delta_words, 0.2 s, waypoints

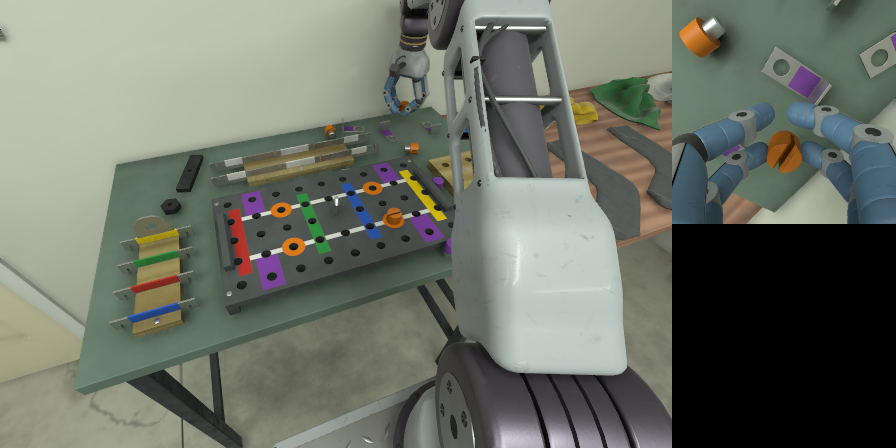R 176 411 799, 0 100 1, -84 0 55, 8, tips 18 -14 144, 18 10 143, -18 20 146, -18 -20 146. Camera 461, 0 73 68, 100 0 0

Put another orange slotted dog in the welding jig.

R left 38 up 6 near 45 cw 1 close 1t500500500i500500500m500491498r500509498
